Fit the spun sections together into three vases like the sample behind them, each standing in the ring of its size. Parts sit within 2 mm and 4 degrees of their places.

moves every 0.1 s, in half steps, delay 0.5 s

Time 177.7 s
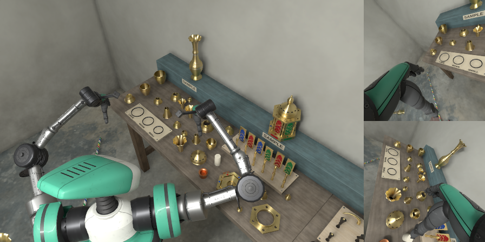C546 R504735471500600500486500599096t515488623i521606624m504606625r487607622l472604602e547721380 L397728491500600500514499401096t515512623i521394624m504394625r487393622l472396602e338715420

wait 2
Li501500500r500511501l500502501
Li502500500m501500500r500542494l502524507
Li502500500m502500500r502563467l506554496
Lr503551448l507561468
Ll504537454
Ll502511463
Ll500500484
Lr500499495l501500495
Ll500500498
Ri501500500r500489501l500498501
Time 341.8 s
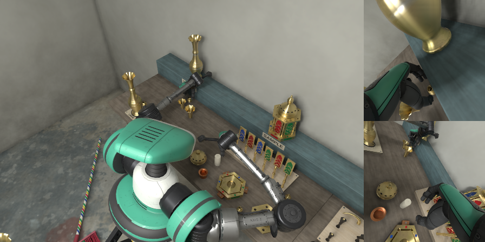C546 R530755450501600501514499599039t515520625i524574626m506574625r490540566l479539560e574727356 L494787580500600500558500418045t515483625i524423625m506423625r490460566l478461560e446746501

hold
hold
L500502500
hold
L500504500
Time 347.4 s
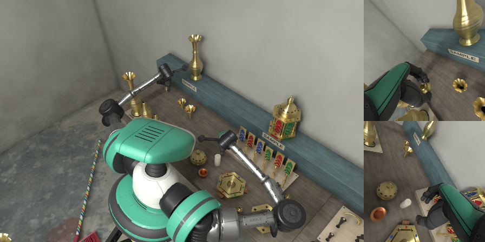C546 R530755450500600501514499599039t515520625i524574626m506574625r490540566l479539560e574727356 L463751556501600503532502405022t515474624i524437625m506436625r490458556l478458551e397733499

L456494474500530500500
L451492467502534499500t501488498m500507497r500499500
L449490468502536499500
L455492472502532499500
L469500482500526500500
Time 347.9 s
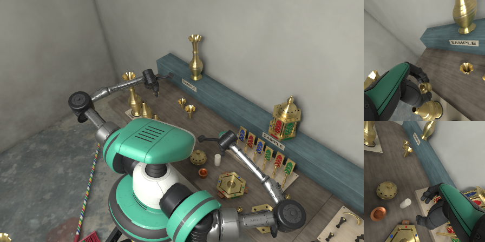C546 R530755450501600501514499599039t515520625i524574626m506574625r490540566l479539560e574727356 L449749546501600503516503401022t515474624i524437625m506436625r490458556l478458551e376705481

L481510490500518500500
L487524494
L492526495
L497514497
L499504498
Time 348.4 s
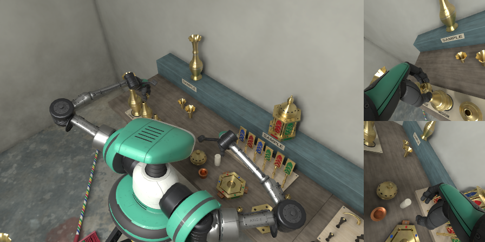C546 R530755450501600501514499599039t515520625i524574626m506574625r490540566l479539560e574727356 L436747539503600504487504401023t515475625i524437625m507437625r490457556l478458551e365696459

hold
hold
hold
L498502501499500498500
L498504501
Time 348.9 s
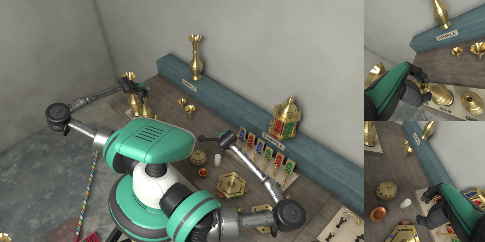C546 R530755450501600501514499599039t515520625i524574626m506574625r490540566l479539560e574727356 L433752537504600504479505402023t515475625i524437625m507437625r490457556l478458551e363697455

L498508501
L500510500
L500510500
L500510500
L500510500
L500506500
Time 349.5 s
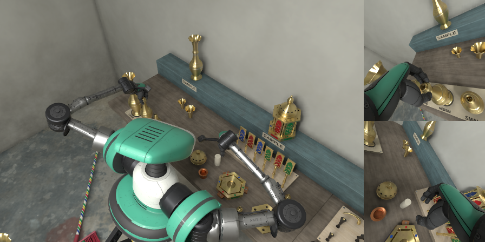C546 R530755450501600501514499599039t515520625i524574626m506574625r490540566l479539560e574727356 L433752537504600503479504402023t515475625i524437625m507437625r490457556l478458551e363697454

hold
hold
R513498491500502500500 Lt501491498i499504499m499504498
R530498478500506500500 Lt500497500i500501500m500501500
R552498463500510500500 Lt500501500i500499500m500499500
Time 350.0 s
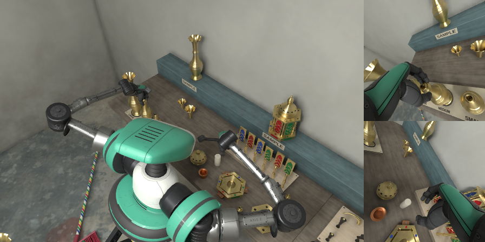C546 R530755450501600501514499599039t515520625i524574626m506574625r490540566l479539560e574727356 L433755537504600504479504402023t515475625i524437625m507437625r490457556l478458551e363697455

R569498452500512500500 L501494497t500502500i500499500m501499500
R581498443500514500500 L499478498t500502500i500498500m500498500
R584500440500516500500 L500460500t500499500i500501500m500501500
R586500439500516500500 L502446499t500502500i500497500m500497500
R586498439500516500500 L505442496t500505499i500491500m500492500r500502503l501502503
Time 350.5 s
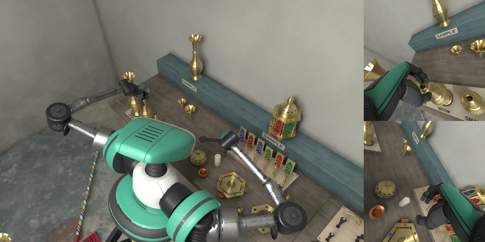C546 R534755447501600501517499599039t515520625i524574626m506574625r490540566l479539560e574727349 L433756538504600504479504402024t515476625i524437625m506436625r490457556l478458551e363697455

R586498439498518501500 L523460487500504500500t500504499r500501503l500501503
R587498441497518499500 L545488476498508501500m500494500r500502507l501502505
R587500441499516498500 L568510465498510501500r500500504l500501503e508508533
R587498441500516500500 L584518457500512500500r500500504
R586498439500516500500 L595522451500514500500r500500502l500500502
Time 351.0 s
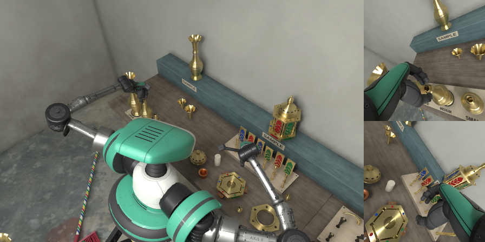C546 R553755433501600501529499596039t515520625i524574626m506574625r490540566l479539560e571727329 L433748537504600504479504402027t515477625i524436625m507435625r490457556l478458551e363696454

R586498439500516500500 L596522450500514500500t500499500r500500502
R587498441500516500500 L596522450498514501500r500500502
R585500442500516500500 L595522451498514501500l501500502
R579500444500516500500 L595524451500514500500r500501501
R572500449499514498500 L594524449500512500500r500501501
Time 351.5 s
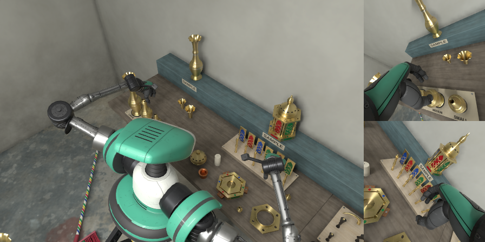C546 R576754416501600500543499590039t515520625i524574626m506574625r490540566l479539560e563725311 L446745530504600503472504404039t515481624i524426625m507426625r490459563l478460556e365697460

R552502463499510498500 L594522449500512500500
R533504479500506500500 L593522451500514500500e608644591
R515504490500504500500 L592522450498514501500
R505500496 L594520443500516500500
R501500497 L590522433500516500500
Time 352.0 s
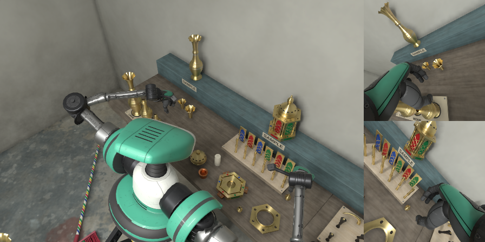C546 R598754400500600501556499583039t515520625i524574626m506574625r490540566l479539560e556722301 L471751516503600502460503408039t515480624i524426625m507426625r490459565l479460559e375705481

L586520428500514500500
L580518424500514500500
L574516420500516500500e602522504
L568516414498516501500e590492506
L562514410498516501500e586470506
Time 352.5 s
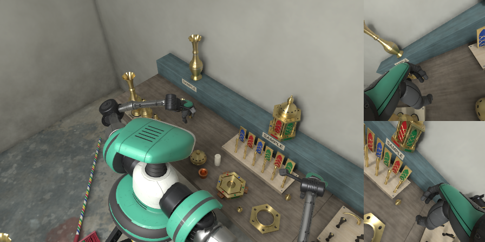C546 R606755395500600501560499580039t515520625i524574626m506574625r490540566l479539560e554722300 L495758502502600501449502414039t515480624i524426625m507426625r490460566l479460559e403738501

L556514406500514500500e582460503
L551512403500514500500e585454497
L545510399498514501500e585450493
L540510399498514501500e587446486
L537510396498514501500e586438478
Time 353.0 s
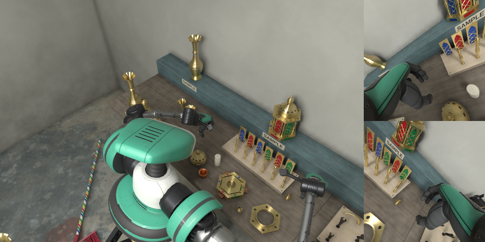C546 R606755394501600500561499580039t515520625i524574626m506574625r490540566l479539560e554722300 L515763481501600501438501422039t515480624i524426625m507426625r490460566l479460559e432747503

L535510396498514501500e586448467
L535508396498514501500e586460456
L535508396498514501500e583468449
L538508398500514500500e580480439
L537510396499514498500e575494433
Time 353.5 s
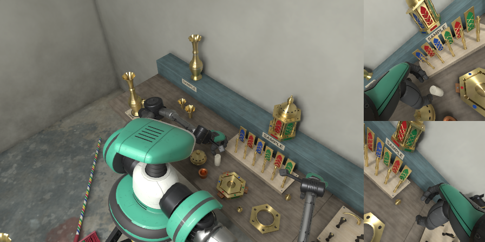C546 R606755394501600500561499580039t515520625i524574626m506574625r490540566l479539560e554722300 L528766455500600501428501430039t515480624i524426625m507426625r490460566l479460559e455734501

L535510396497514499500e569504428
L536512398498514501500e562496427
L532524411498514501500e550494434
L525536426500512500500
L517548449499508498500
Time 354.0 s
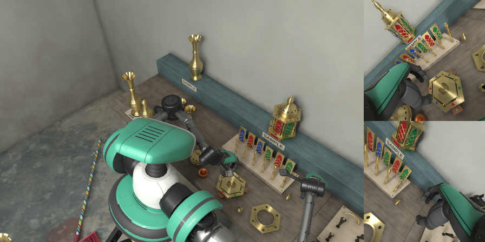C546 R606755394501600500560499580039t515520625i524574626m506574625r490540566l479539560e554722300 L537769427499600501420500440039t515480624i524426625m507426625r490460566l479460559e478724487

L511554468e513538473
L505552485e503552486
L502544495e497556493
L500526500e496536500
L498510501
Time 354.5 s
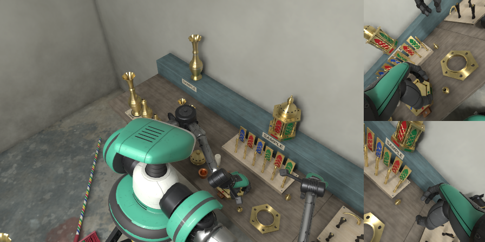C546 R606755394501600500560499580039t515520625i524574626m506574625r490540566l479539560e554722300 L545776401499600501413499450039t515480624i524426625m507426625r490460566l479460559e493725467

hold
hold
L500512500e496520500
L500526500e492542497
L501532502e488550496
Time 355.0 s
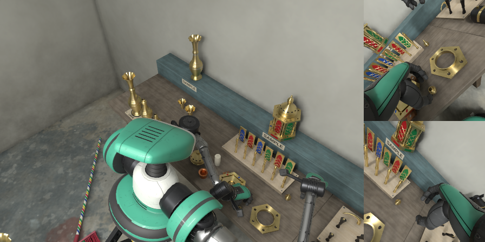C546 R606755394501600501560499580039t515520625i524574626m506574625r490540566l479539560e554722300 L546786398499600500413499451039t515480624i524426625m507426625r490460566l479460559e493735465

L499532503e488548496
L498526501e490538495
L500520500e492530497
L500510500
hold
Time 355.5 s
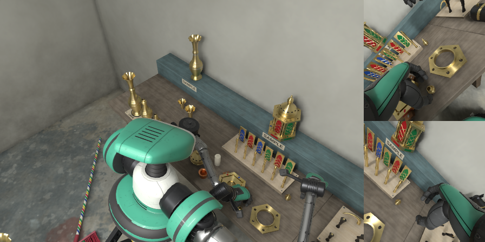C546 R606755394501600501561499580039t515520625i524574626m506574625r490540566l479539560e554722300 L546789398499600500413500451039t515480624i524426625m507426625r490460566l479460559e493739465

hold
hold
L500500500i499500500
L500502500e494514496
hold
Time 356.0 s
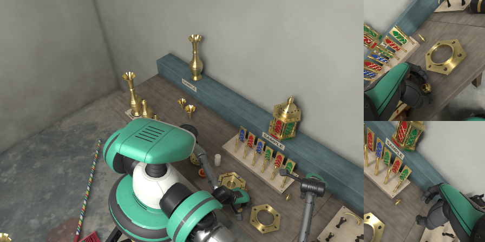C546 R606755394501600501560499580039t515520625i524574626m506574625r490540566l479539560e554722300 L546796398499600500413500451039t515480624i524426625m507426625r490460566l479460559e490748464

hold
hold
hold
Lt500496500i500505500m500505500
hold
Lm500505500
